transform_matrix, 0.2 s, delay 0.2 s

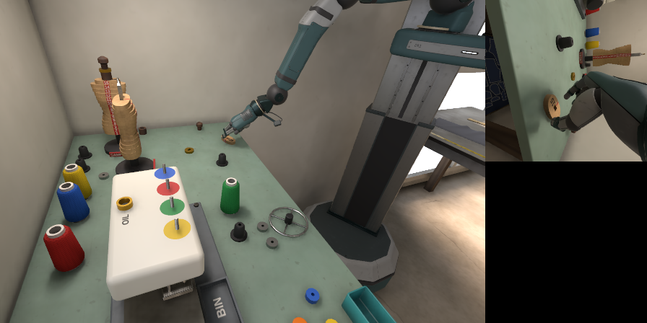R 481 -505 36, -10 -60 -80, 99 -17 0, 31, tips 15 15 125, 15 79 126, 6 44 75. Base. Camera 1172 33 478, -70 -47 -54, -60 80 7
matrix: 0.137 0.985 -0.104 0.481 0.784 -0.172 -0.596 -0.505 -0.605 0.000 -0.796 0.036; gripper: 0.031; thumb: 0.015 0.015 0.125; index: 0.015 0.079 0.126; middle: 0.006 0.044 0.075
base: 0.000 0.000 0.000

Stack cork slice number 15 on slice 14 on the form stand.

matrix: 0.137 0.985 -0.105 0.480 0.784 -0.172 -0.596 -0.505 -0.605 -0.001 -0.796 0.015; gripper: 0.024; thumb: 0.015 0.020 0.125; index: 0.015 0.074 0.126
